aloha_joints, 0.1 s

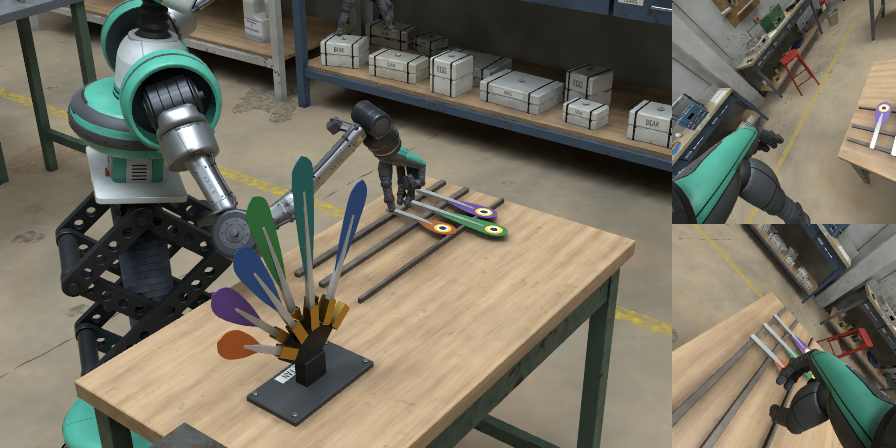R joints 21 43 12 115 58 -98 -26, 467 -354 102, -4 -17 -98, 79 60 -13, 28, tips 15 25 125, 24 68 125, 7 68 126, -10 40 66, -21 39 60. L joints 119 25 -77 94 -105 97 -114, 528 17 351, 0 0 -100, -100 0 0, 96, tips 15 12 123, 21 -106 124, 4 -106 125, -13 -107 122, -28 -104 102. Torso joints 212. Base. Camera -138 -2014 1015, 24 85 -48, 95 -29 -4
[2.077, 0.439, -1.339, 1.642, -1.838, 1.686, -1.987, 1.00, 0.015, 0.012, 0.123, 0.021, -0.106, 0.124, 0.004, -0.106, 0.125, -0.013, -0.107, 0.122, -0.028, -0.104, 0.102, 0.369, 0.743, 0.203, 2.002, 1.006, -1.712, -0.451, 0.29, 0.015, 0.025, 0.125, 0.024, 0.068, 0.125, 0.007, 0.068, 0.126, -0.010, 0.040, 0.066, -0.021, 0.039, 0.060, 0.212, 0.000, 0.000, 0.000]

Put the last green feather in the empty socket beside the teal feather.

[2.077, 0.440, -1.338, 1.642, -1.837, 1.686, -1.987, 1.00, 0.015, 0.012, 0.123, 0.021, -0.106, 0.124, 0.004, -0.106, 0.125, -0.013, -0.107, 0.122, -0.028, -0.104, 0.102, 0.531, 0.665, 0.066, 1.866, 1.016, -1.688, -0.368, 0.29, 0.016, 0.025, 0.125, 0.024, 0.068, 0.125, 0.007, 0.068, 0.126, -0.010, 0.040, 0.066, -0.021, 0.039, 0.060, 0.212, 0.000, 0.000, 0.000]
